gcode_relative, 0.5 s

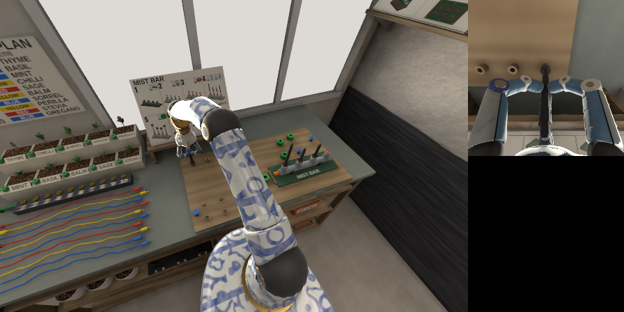R 642 126 853, 0 0 -100, 51 86 0, 8, tips 0 -13 132, 10 6 131, -10 6 131. Base. Camera 14 125 1514, 62 -22 -75, -34 -94 0

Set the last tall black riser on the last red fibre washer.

G91 G1 X-0.1 Y-0.9 Z24.7 A0.0 B0.0 C0.0 S0.0
